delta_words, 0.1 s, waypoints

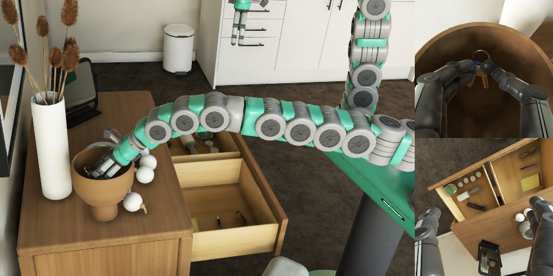R 155 555 1538, 0 100 0, -12 0 -99, 126, tips 0 -75 146, 12 74 147, -12 74 147. L -240 813 1058, -71 70 1, 1 0 100, 27, tips 0 21 145, 12 -23 146, -12 -24 147. Camera 1153, 5 54 84, 100 -9 0

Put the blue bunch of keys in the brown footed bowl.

L left 3 down 13 tipaway 0 close 14t500479491i500516494m500517494
